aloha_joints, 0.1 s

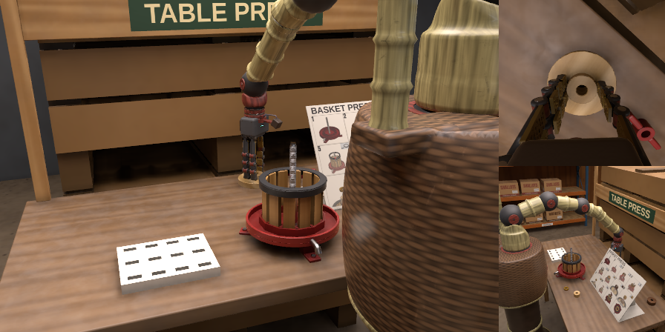R joints -4 75 19 39 0 47 -34, 805 52 42, 0 0 -100, 61 -80 0, 47. Torso joints 421. Base. Camera -479 544 526, 89 -33 -32, -35 -94 -2
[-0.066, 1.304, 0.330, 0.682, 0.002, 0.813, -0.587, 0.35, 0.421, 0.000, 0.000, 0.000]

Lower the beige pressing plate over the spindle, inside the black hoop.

[-0.074, 1.161, 0.400, 0.803, 0.002, 0.765, -0.578, 0.29, 0.421, 0.000, 0.000, 0.000]
